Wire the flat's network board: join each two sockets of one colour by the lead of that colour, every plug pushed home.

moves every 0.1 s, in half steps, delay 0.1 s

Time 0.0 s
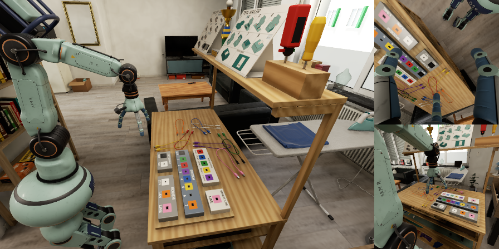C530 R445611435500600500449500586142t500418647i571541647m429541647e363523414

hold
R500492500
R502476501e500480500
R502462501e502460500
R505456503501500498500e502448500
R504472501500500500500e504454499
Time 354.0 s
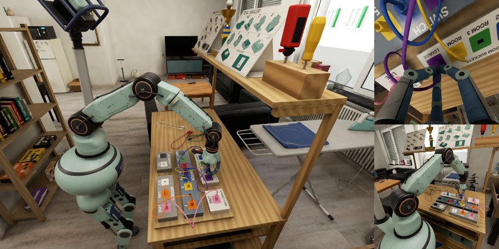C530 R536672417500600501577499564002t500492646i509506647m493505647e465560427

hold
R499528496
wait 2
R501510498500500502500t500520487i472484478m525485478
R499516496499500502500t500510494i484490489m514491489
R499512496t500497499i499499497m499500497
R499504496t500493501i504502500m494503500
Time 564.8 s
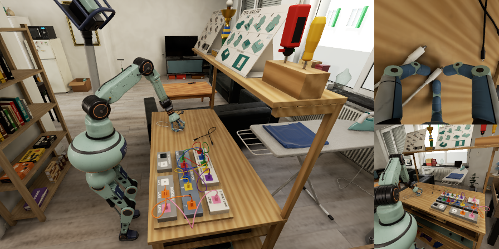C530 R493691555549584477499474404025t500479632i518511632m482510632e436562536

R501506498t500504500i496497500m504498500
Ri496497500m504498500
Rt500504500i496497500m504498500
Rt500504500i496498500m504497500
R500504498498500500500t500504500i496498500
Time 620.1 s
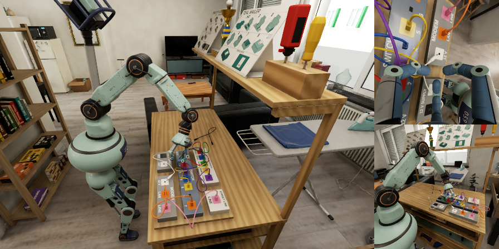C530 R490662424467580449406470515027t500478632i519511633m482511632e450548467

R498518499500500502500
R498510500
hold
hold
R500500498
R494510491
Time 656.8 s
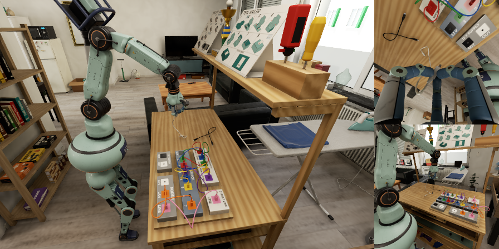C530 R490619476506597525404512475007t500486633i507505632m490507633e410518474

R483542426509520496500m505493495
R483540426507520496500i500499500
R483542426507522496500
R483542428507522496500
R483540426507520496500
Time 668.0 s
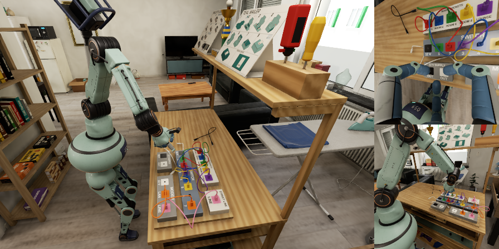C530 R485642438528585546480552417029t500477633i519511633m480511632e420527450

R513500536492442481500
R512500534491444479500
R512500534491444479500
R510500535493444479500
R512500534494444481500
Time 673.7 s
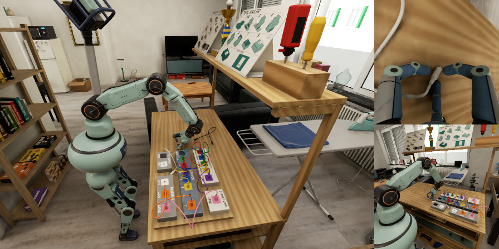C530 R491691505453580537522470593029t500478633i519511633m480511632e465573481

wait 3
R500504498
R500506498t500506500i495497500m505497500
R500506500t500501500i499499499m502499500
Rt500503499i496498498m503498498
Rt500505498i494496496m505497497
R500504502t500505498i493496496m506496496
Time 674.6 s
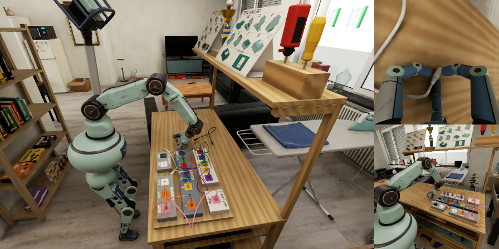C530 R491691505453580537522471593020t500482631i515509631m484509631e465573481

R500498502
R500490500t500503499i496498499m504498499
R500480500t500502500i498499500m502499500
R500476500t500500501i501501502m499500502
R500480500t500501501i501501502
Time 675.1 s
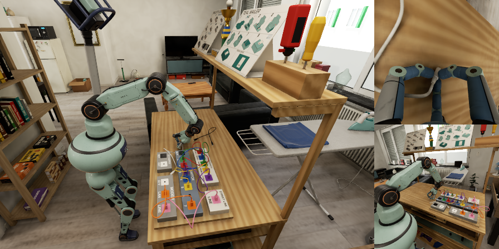C530 R491688505453580537522470593010t500486631i510506629m489507629e464570480

R500486500
Ri500500501m501499500
R500496500t500502499i499499500
Rm502499500
hold
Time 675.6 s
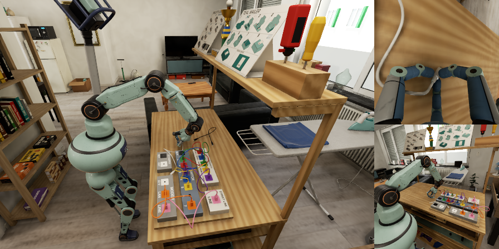C530 R491686505453580537522470593011t500486632i511506631m488507631e463569480

Rm502498499
hold
R500498500t500503499i498499499m503498498
R498484500499502496500t500504498i497499498m504497497
R498464499496504493500i496498498
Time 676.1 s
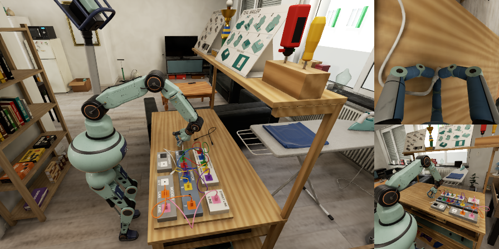C530 R491685505453580537522470593009t500487632i510506631m489507631e462567480

R497444497492508492500t500505497i495497497m505496496
R497430495489510490500i494497497m506495496
R498418490489514488500t500505497
R499412486487518487500m507495495
R497408480487522489500
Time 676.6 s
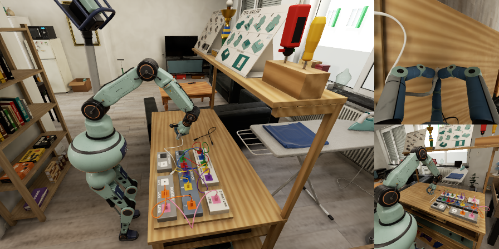C530 R491667503465587534529475592008t500488631i509505631m489507631e450547480

R495408477487522489500i495498497
R496412472486526491500
R497412470486528493500t500506496
R498414466486530493500
R497416462486534493500
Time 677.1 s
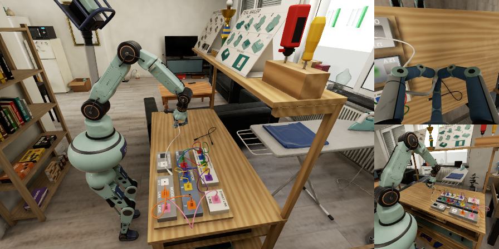C530 R491643496482594529549483586008t500488631i509506631m489507631e430529478

R496420458486536495500t500505497
R496422456489538496500t500505496m507494494
R497420453489542496500t500506496i494497496m509494493
R497420451487544499500i495498497m508494494
R497422451488544501500i494497496m509494493
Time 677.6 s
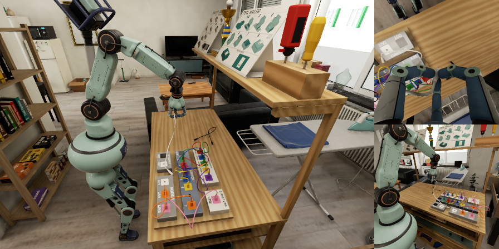C530 R490621484497598522576488564007t500488631i509506631m489507630e413519476

R499422451490546500500t500507495i492496495m510493492
R497424451490546500500m510493491
R496422449490548502500
R496424449493552504500
R498424449493554504500
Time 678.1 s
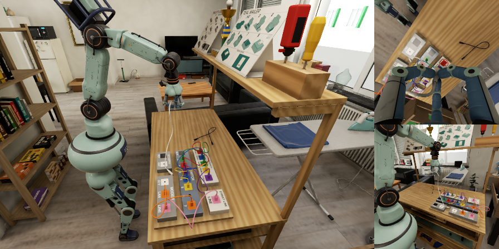C530 R489599470504599513597493525007t500488631i509505631m489507630e402516475

R498424449493554504500
R498424447495556503500
R499426451495558503500
R498426457495560505500
R499432467497560505500
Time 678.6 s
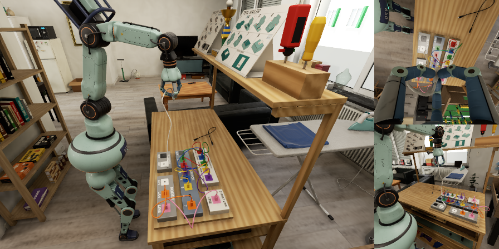C530 R489578456506600505596496472007t500488631i509505631m490507630e401515474

R499436478499562504500
R500440490499562502500
R500444500497562503500
R499450515499562502500
R501456529500560502500
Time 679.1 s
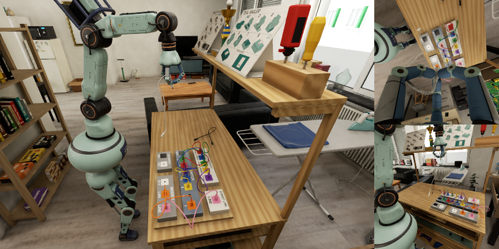C530 R489561452504600500565498424007t500488631i509505631m490507630e403516473

R502462543500560502500i492497496m510492491
R502472553500560502500
R502480563500558500500
R502486569500558500500
R501494574500556500500
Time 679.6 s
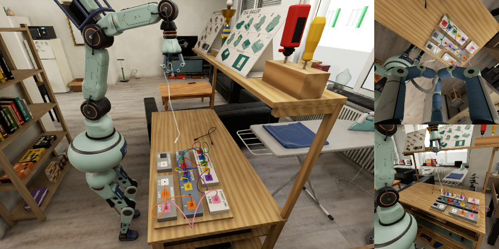C530 R489553468503600498510497400007t500488631i509506632m489507630e404516476

R504500577500556498500
R504504581500554498500
R505510583500552498500
R506514587500552498500
R506516587500552498500
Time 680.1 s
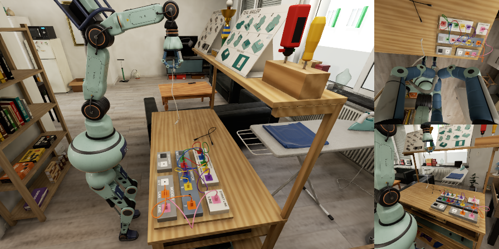C530 R490554488503600495465496406007t500488631i509506632m489507630e405516481

R505518583498548499500
R506520577498542500500
R504518563500536500500
R504514551500528498500t500506497i495498497m509492492
R502510536500520498500t500504498i497499498m507493493
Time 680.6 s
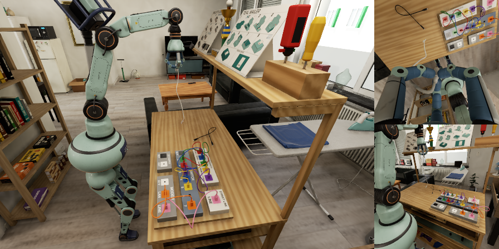C530 R491559508502600492431495427007t500488631i509506632m489507630e410519487

R502508526500514500500
R501504514t500505497
R501502506502502500500i496499498
R500500502502502500500
R498500500
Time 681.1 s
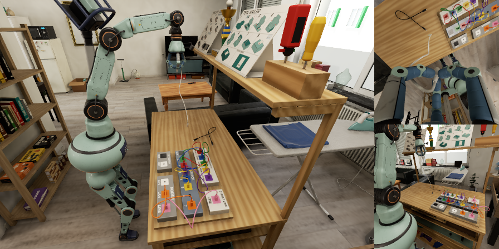C530 R492561513502600492425496434007t500488631i509506632m489506630e411519489

hold
R500500500
hold
hold
hold
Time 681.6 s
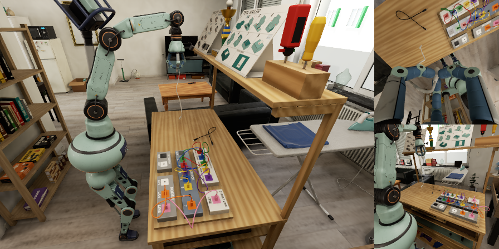C530 R491561513501600492425496434007t500488631i509506632m489506630e411519488

hold
hold
hold
hold
hold
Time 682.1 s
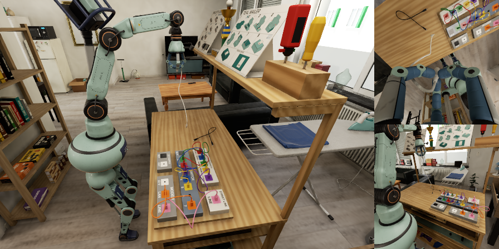C530 R491561513501600492425496434007t500488631i509506632m489506630e411519488

hold
hold
hold
hold
hold
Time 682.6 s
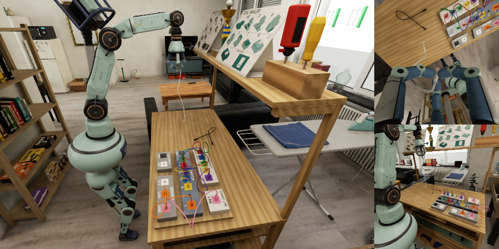C530 R491561513501600492425496434007t500488631i509506632m489506630e411519488

hold
Ri497498499m508494493
hold
hold
hold
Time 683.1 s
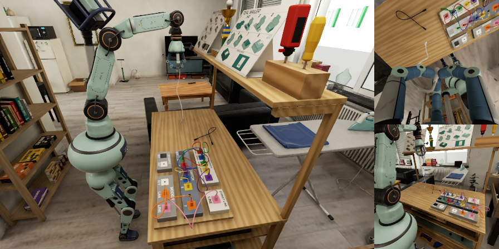C530 R491561513501600492425496434007t500488631i509506632m489506630e411519488

hold
hold
hold
hold
hold
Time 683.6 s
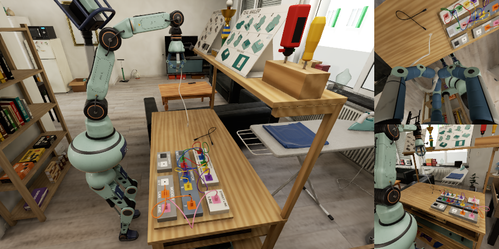C530 R491561513501600492425496434007t500488631i509506632m489506630e411519488

hold
hold
hold
hold
hold
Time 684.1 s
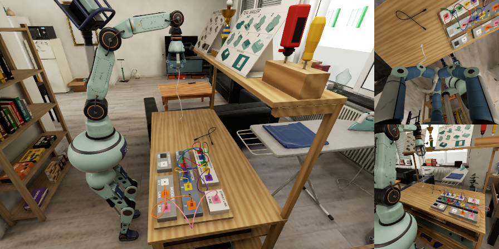C530 R491561513501600492425496434007t500488631i509506632m489506630e411519488

hold
hold
hold
hold
hold
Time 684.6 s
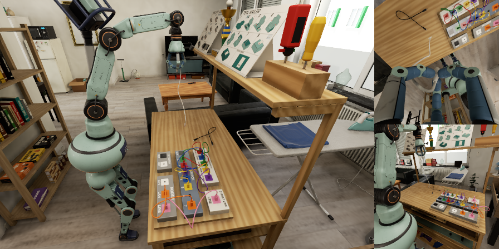C530 R491561513501600492425496434007t500488631i509506632m489506630e411519488

hold
hold
hold
hold
hold
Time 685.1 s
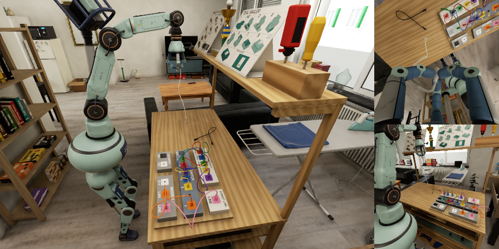C530 R491561513501600492425496434007t500488631i509506632m489506630e411519488

hold
hold
hold
hold
hold
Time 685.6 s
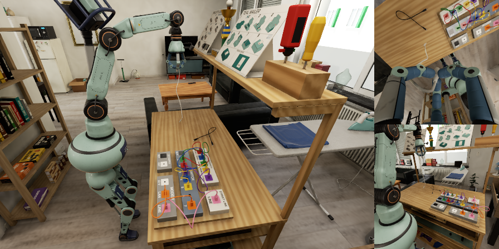C530 R491561513501600492425496434007t500488631i509506632m489506630e411519488

hold
hold
hold
hold
hold
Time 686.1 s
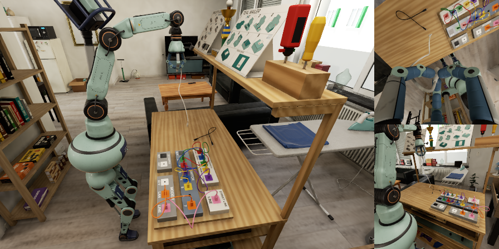C530 R491561513501600492425496434007t500488631i509506632m489506630e411519488

hold
hold
hold
hold
hold
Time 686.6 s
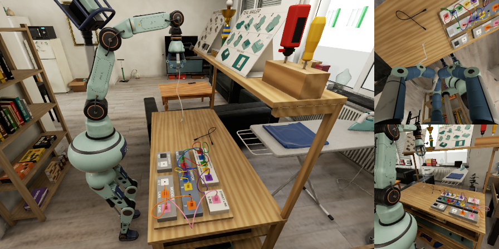C530 R491561513501600492425496434007t500488631i509506632m489506630e411519488

hold
hold
hold
hold
hold
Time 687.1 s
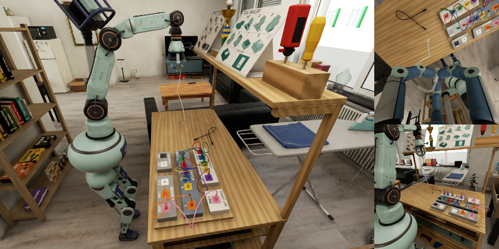C530 R491561513501600492425496434007t500488631i509506632m489506630e411519488

hold
hold
hold
hold
hold
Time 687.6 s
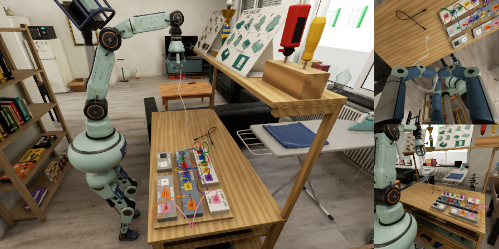C530 R491561513501600492425496434007t500488631i509506632m489506630e411519488

hold
hold
hold
hold
hold
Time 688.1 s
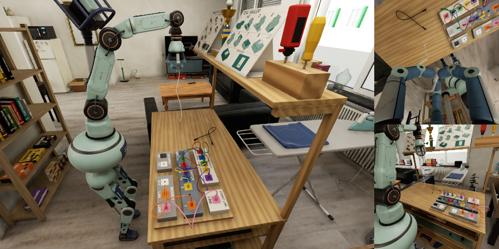C530 R491561513501600492425496434007t500488631i509506632m489506630e411519488

hold
hold
hold
hold
hold
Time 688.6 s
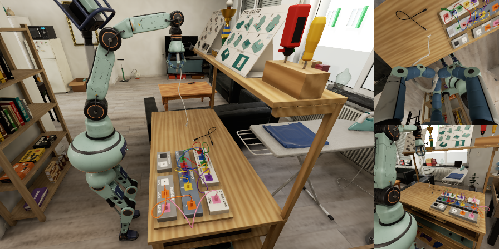C530 R491561513501600492425496434007t500488631i509506632m489506630e411519488

hold
hold
hold
hold
hold
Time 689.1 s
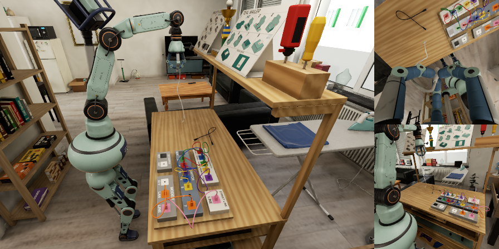C530 R491561513501600492425496434007t500488631i509506632m489506630e411519488

hold
hold
hold
Ri498499499m508494492
hold
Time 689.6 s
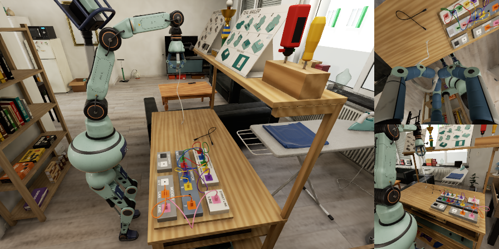C530 R491561513501600492425496434007t500488631i509506632m489506630e411519488

hold
hold
hold
hold
hold
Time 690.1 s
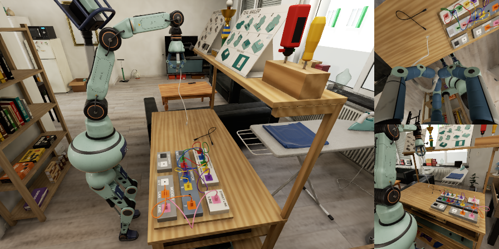C530 R491561513501600492425496434007t500488631i509506632m490507630e411519488

hold
hold
hold
hold
hold
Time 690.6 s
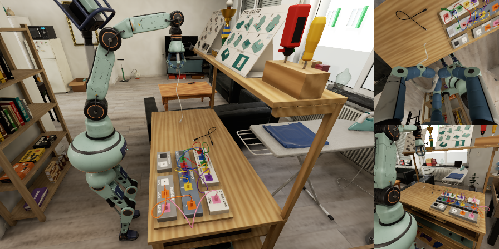C530 R491561513501600492425496434007t500488631i509506632m490507630e411519488

hold
hold
hold
hold
hold
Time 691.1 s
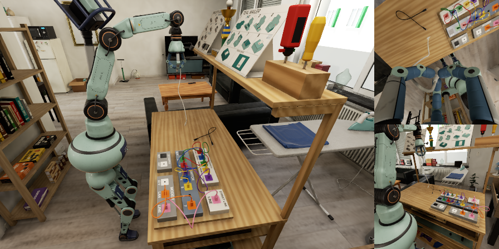C530 R491561513501600492425496434007t500488631i509506632m490507630e411519488

hold
hold
hold
R502516501
R507534503502502500500
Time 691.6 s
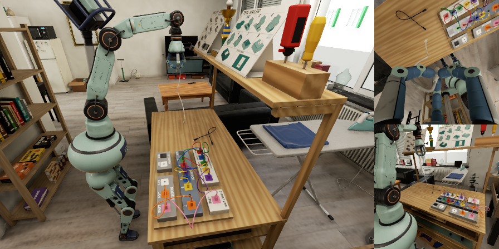C530 R492561513502600492425496434007t500488631i509506632m490507630e411519488

R509550502
R511562502504504499500
R512574499504504501500i497499498m509493491
R511580495506504501500t500506496i495498497m509492490
R508584490506506501500t500507496i494497496m510491490
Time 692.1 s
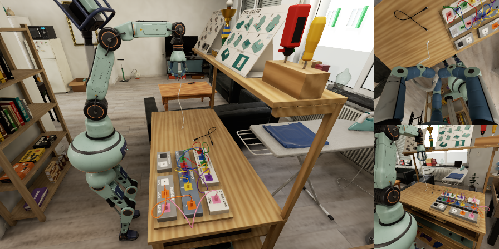C530 R495580513501600495423497436007t500488631i509506632m490507630e411519488

R506582482504508499500i493497496
R502578473504506499500
R498572464504506499500t500507495m511491489
R495568450504508499500
R491562443504506499500
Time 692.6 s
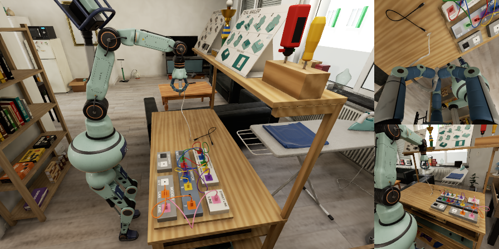C530 R495601505500600499419500442007t500488631i509506632m489506630e411519485

R490558439502506500500
R489554437502506500500
R487550435502506500500
R487546433502506500500
R486546431502506500500
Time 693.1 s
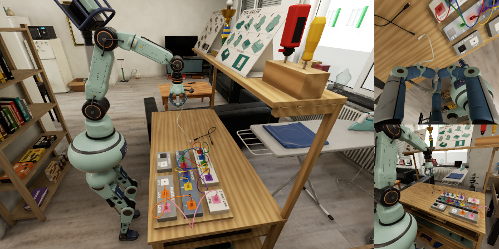C530 R492614489500600502416501446007t500488631i509506632m489506630e411518480

R486546429502504500500
R487544427502504500500t500506496i495498497m510492490
R488542429502506500500t500505497i496499498m509493491
R485544427t500504498i498499499m508494492
R485542427500504500500i497499499m509493492
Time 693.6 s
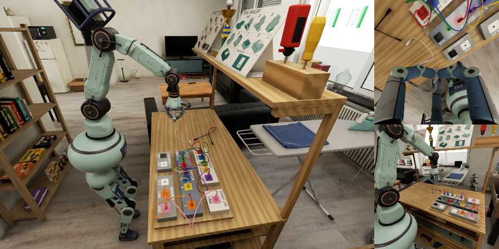C530 R488628468501600505413503450007t500488631i509506632m490506630e413519475

R487540427502504500500
R487538425502504500500i497499499m508493492
R485538426500504500500
R487538425500504500500t500506497i496498498m509493492
R487538425500504500500t500505497i497499498
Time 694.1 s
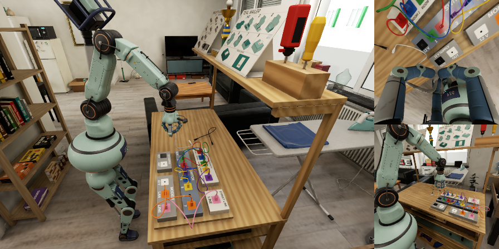C530 R484638449501600506412504453008t500488631i509506632m490506630e418522467

R487536425500504500500i497499499m508493492
R485536426
R487538425502502500500
R487540427502504500500i496499498
R487542427i497499498
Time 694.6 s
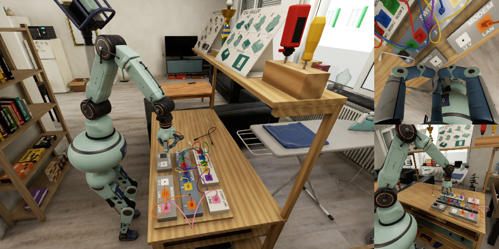C530 R480649427501600509410505456007t500488631i509506632m490506630e424528455

R490544430500502498500i497499499
R489550435501504498500
R492556446502502500500
R495560462502500500500
R497556476
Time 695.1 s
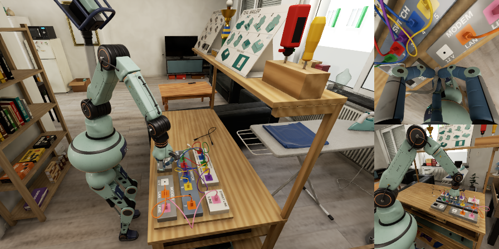C530 R478664411502599511409506458007t500488631i509506632m490506630e431537443

R497546488502500500500
R499534496
R500524498
R500514498
R500506500
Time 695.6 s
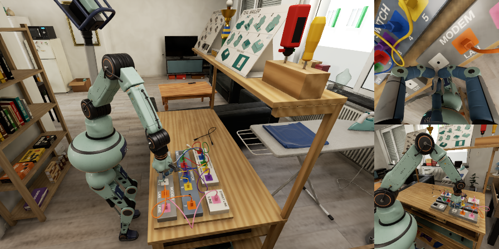C530 R478672409502599512409507458007t500488631i509506632m490506630e434542439

hold
hold
R500500500
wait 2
R500504500
R500508498500498500500
R500510498
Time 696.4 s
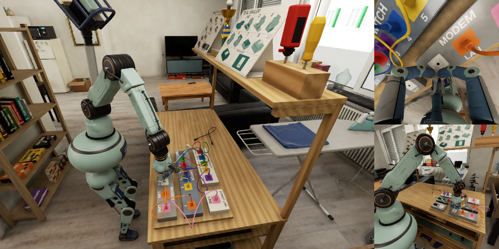C530 R478673409502599512410507458007t500488631i509506632m490506630e435543438

R500510500
R502508500
R502508500
R500508500
R500506500i497499498m507494493
